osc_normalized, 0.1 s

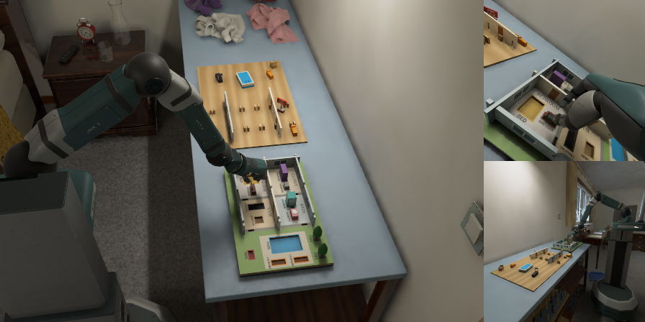R 258 -556 83, 19 -1 -98, 6 -100 2, 8, tips 15 31 124, 16 64 125, 6 43 74. Base. Camera -725 -372 1214, 68 -10 -72, -14 -99 0

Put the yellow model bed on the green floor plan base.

[0.071, 0.030, 0.036, -0.024, 0.033, 0.078, 0.28, 0.000, -0.019, 0.000, 0.000, 0.019, 0.000, 0.000, 0.000, 0.000, 0.000, 0.000, 0.000]
